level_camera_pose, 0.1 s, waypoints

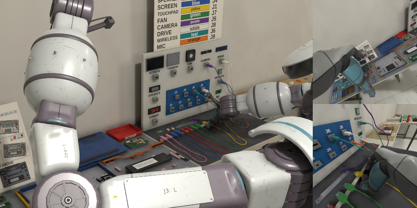R 269 880 1917, -47 81 34, 59 0 81, 9, tips 25 37 132, 26 80 133, 9 54 88. L -241 405 1097, 0 100 0, 63 0 -78, 119, tips 21 14 152, 30 -130 154, 6 -130 154. Base. Camera 887, 1 38 93, 100 -1 0
R567720729453581534559500581009t500500500i500500500m500500500 L440601524500600500563500422119t500500500i500500500m500500500 B500500500

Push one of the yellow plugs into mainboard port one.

R566720729456582538565500576010t500497502i500502502m500501504
